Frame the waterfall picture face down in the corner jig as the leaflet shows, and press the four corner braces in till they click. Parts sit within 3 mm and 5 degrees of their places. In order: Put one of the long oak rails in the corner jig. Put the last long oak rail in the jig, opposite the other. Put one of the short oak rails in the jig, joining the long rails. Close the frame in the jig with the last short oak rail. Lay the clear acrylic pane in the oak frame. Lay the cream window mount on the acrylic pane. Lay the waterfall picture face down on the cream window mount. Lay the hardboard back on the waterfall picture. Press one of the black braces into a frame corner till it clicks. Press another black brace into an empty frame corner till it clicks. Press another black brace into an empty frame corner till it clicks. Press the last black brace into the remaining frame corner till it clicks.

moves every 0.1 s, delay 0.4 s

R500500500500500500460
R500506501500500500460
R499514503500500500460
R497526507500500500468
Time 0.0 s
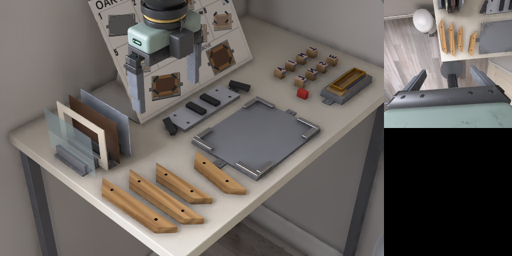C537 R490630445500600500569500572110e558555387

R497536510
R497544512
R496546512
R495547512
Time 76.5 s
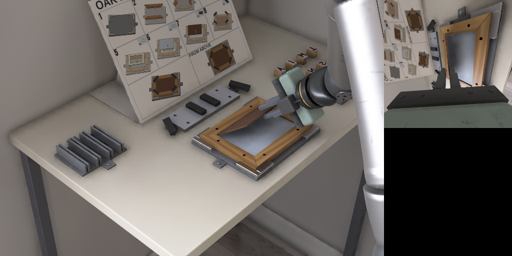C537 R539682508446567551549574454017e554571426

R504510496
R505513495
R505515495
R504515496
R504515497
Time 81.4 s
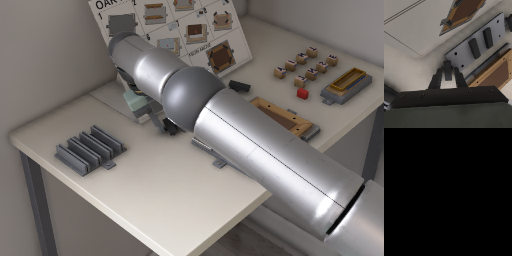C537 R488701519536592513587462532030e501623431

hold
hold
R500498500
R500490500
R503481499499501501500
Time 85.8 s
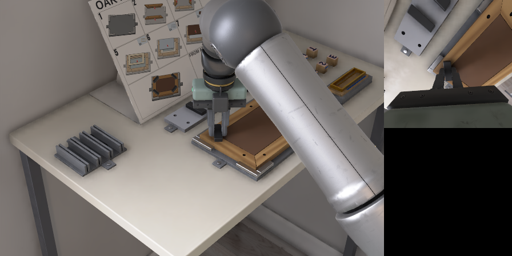C537 R514697507500600500600500504016e518594429

hold
R500500500500500500513
hold
hold
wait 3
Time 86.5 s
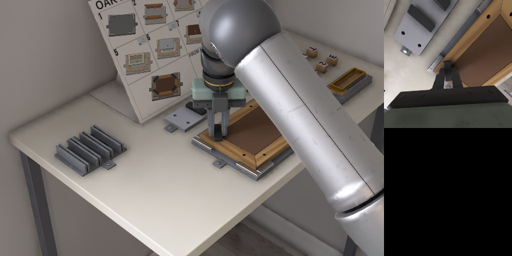C537 R514697507501600500600499504016e518594429

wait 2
R500492502500499500500
R498485505500496500500
R494485516500487500500
R489490528499478500500
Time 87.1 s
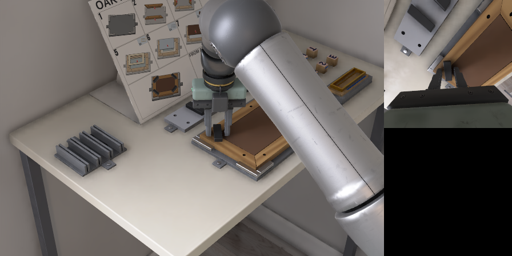C537 R514697507501600500600499504029e518594429

R486496537500473500500e505524526
R484500540500470501500e506531529
R483502539500470501500
R486503536501472501500
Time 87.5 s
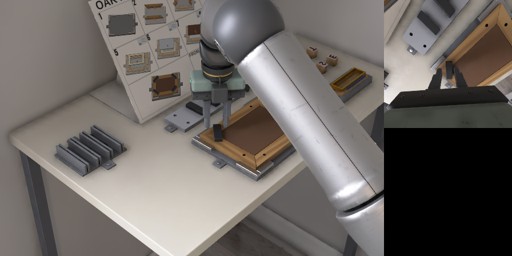C537 R513692510501600500599499513029e519593430

R489502526501479501500
R493501518500486500500
R497500509500493500500
R499501503
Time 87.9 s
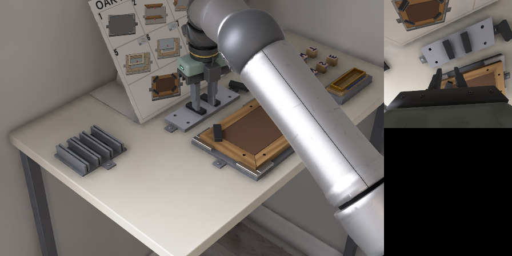C537 R506691527501600499584500554029e522606443

hold
hold
R500509500
R499518500500499500500
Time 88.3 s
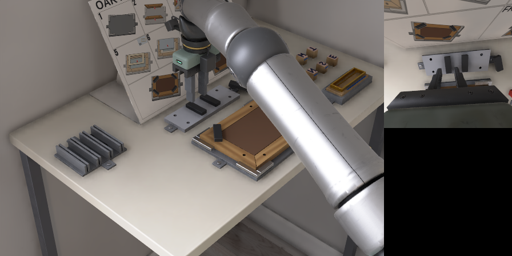C537 R503692536500600499569500573029e526617450

R499521500
R500517500
R500510500
hold
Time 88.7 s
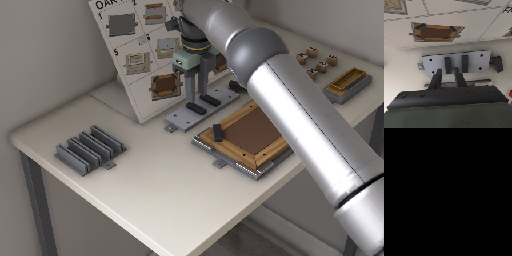C537 R503693536500600500569500573029e526617450

hold
hold
R500500500500500500470
hold
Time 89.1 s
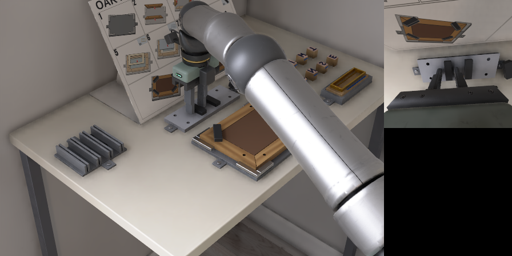C537 R502700536500600500568500573029e525620451

R500500500
hold
R500498500
R500490500
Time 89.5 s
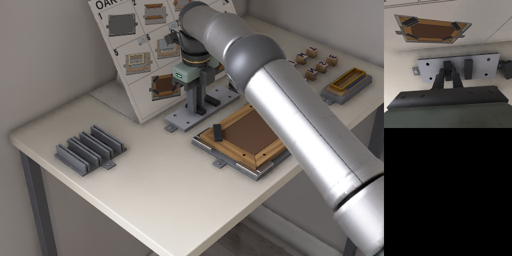C537 R502700536500600500568500573017e525620451

R502481498500499500500
R509477487500494500500
R516478474500488500500
R522485464500483500500
R527495459500480500500
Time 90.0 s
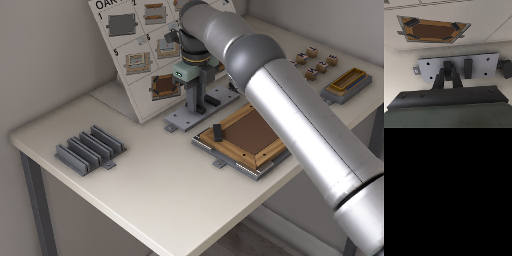C537 R502700536500600500568500573016e525619451

R529500456500479500500e508457471
R529501456500479499500
R528501456499479499500
R529500456499479499500
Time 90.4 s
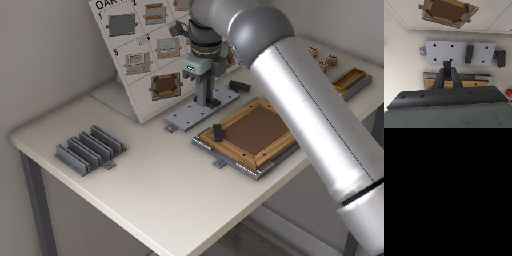C537 R509690526500600500555500584016e526601442

R528500458499480500500
R525501461499482500500
R518507473500487499500
R508512486500493499500
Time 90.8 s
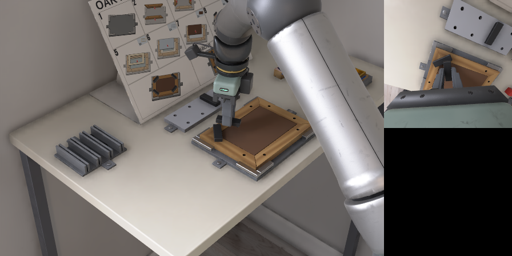C537 R522690507500600501525500597016e532584430

R503509495
hold
R500500500
hold
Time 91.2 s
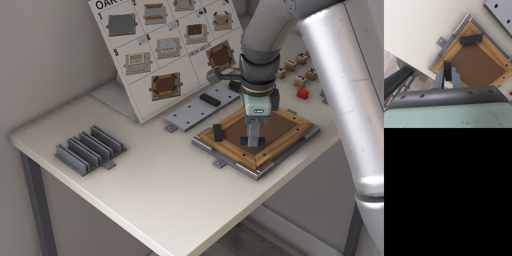C537 R532690492500600500500500600016e540573423

hold
hold
hold
R500503500
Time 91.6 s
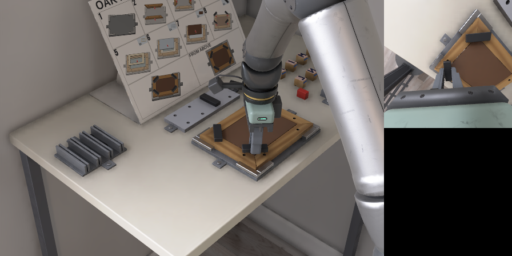C537 R533693489500600500497500600016e540574423

R500505501500501501500
R500505501
R500503500
R500503499
R500503500
hold
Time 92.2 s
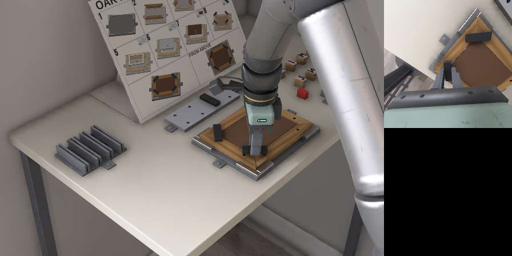C537 R533695490500600500498500600016e540574424

hold
hold
R500504500
R500508500500500499500
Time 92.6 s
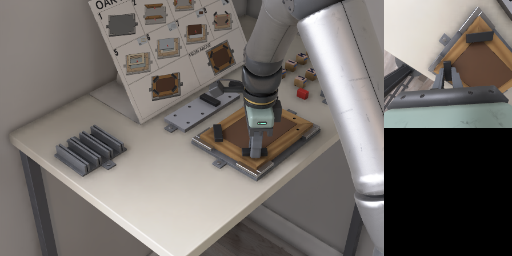C537 R533696490500600500497500600016e540575425

R500511500
R500515500
R500517500
R500518500
R500519500
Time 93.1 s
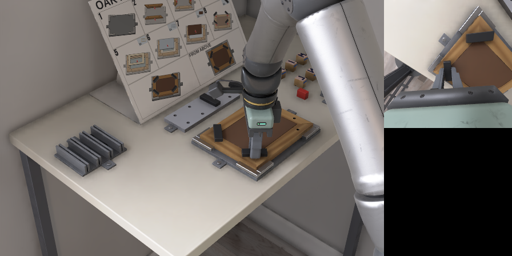C537 R533697490500600500498500600016e540575425

R500518500
R500514500
R500509500e495504502
R500504500
R500501500
R500500500
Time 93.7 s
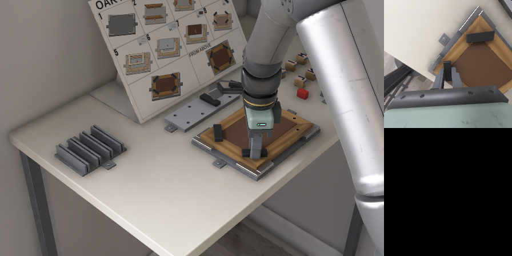C537 R533697490500600500498500600016e540575425

hold
hold
R500500500499500500513
hold
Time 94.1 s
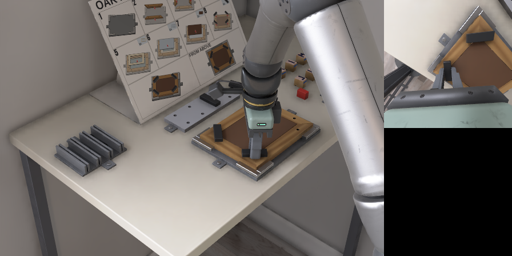C537 R533697490500600500498500600016e539575425

hold
hold
hold
hold
R499491502500501500500
